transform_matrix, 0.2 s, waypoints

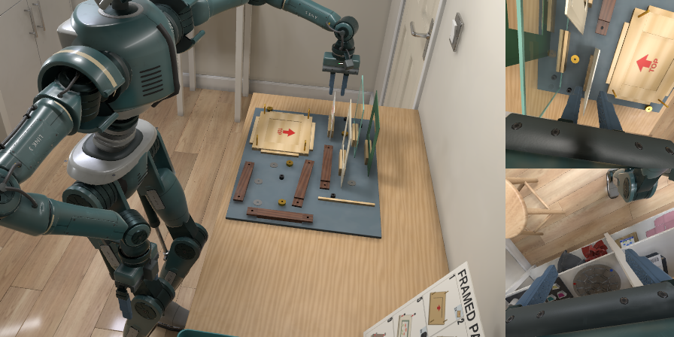R 222 -353 16, 0 -1 -100, 1 100 -1, 110. L 477 495 160, 0 -2 -100, -98 -19 0, 26. Base. Camera 693 -1023 1003, -24 75 -61, 94 33 4
right matrix: -1.000 0.007 0.000 0.222 0.007 1.000 -0.007 -0.353 0.000 -0.007 -1.000 0.016; gripper: 0.110
left matrix: 0.187 -0.982 0.003 0.477 -0.982 -0.187 -0.016 0.495 0.016 0.000 -1.000 0.160; gripper: 0.026
base: 0.000 0.000 0.000

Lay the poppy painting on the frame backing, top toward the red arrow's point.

right matrix: -1.000 0.008 0.000 0.222 0.008 1.000 -0.007 -0.352 0.000 -0.007 -1.000 0.016
left matrix: 0.189 -0.982 0.002 0.477 -0.982 -0.189 -0.009 0.495 0.009 0.000 -1.000 0.146
